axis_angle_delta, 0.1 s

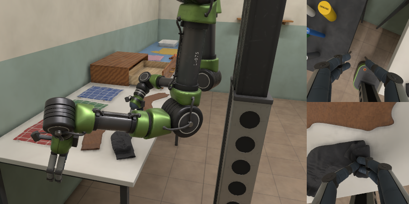R 381 -235 31, 6 14 -99, -37 -92 -15, 0, tips 0 -5 142, 12 6 145, -12 7 144. L 433 373 150, 20 6 -98, 26 -97 0, 34, tips 0 26 145, 12 -25 147, -12 -25 147. Base. Camera 21 938 642, 20 -91 -37, -97 -23 3

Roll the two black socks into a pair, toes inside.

right position: 0.1 0.0 -0.2; rotation: -0.94 0.35 0.00 10.2; thumb: 0.0 1.4 -0.7; index: 0.0 -1.3 -0.6; middle: 0.0 -1.2 -0.5
left position: 0.0 0.0 0.0; gripper: 3.4; thumb: 0.0 0.0 0.0; index: 0.0 0.0 0.0; middle: 0.0 0.0 0.0
base: 0.0 0.0 0.0
